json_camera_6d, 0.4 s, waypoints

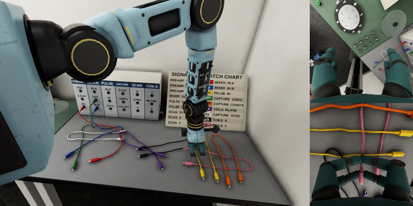R 169 205 659, 12 87 48, -4 48 -87, 0, tips 19 -5 108, 19 7 109, -19 11 107, -19 -11 107. L -665 -139 549, -2 88 48, 69 -33 65, 112, tips 19 66 131, 19 -66 131, -19 -66 131, -19 66 131. Base. Camera 520, 3 -88 -48
{"right": {"position": [0.169, 0.205, 0.659], "rotation": [0.992, -0.086, -0.088, -0.036, 0.483, -0.875], "gripper": 0.000, "thumb": [0.019, -0.005, 0.108], "index": [0.019, 0.007, 0.109], "middle": [-0.019, 0.011, 0.107], "ring": [-0.019, -0.011, 0.107]}, "left": {"position": [-0.665, -0.139, 0.549], "rotation": [-0.727, -0.343, 0.595, 0.686, -0.333, 0.647], "gripper": 0.112, "thumb": [0.019, 0.066, 0.131], "index": [0.019, -0.066, 0.131], "middle": [-0.019, -0.066, 0.131], "ring": [-0.019, 0.066, 0.131]}, "base": [0.000, 0.000, 0.000]}

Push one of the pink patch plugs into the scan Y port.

{"right": {"position": [0.159, 0.200, 0.658], "rotation": [0.987, -0.045, -0.155, -0.114, 0.484, -0.868], "gripper": 0.000, "thumb": [0.019, 0.006, 0.099], "index": [0.019, -0.011, 0.093], "middle": [-0.019, -0.004, 0.095], "ring": [-0.019, 0.004, 0.095]}, "left": {"position": [-0.665, -0.139, 0.548], "rotation": [-0.727, -0.343, 0.595, 0.686, -0.333, 0.646], "gripper": 0.112, "thumb": [0.019, 0.066, 0.131], "index": [0.019, -0.066, 0.131], "middle": [-0.019, -0.066, 0.131], "ring": [-0.019, 0.066, 0.131]}, "base": [0.000, 0.000, 0.000]}
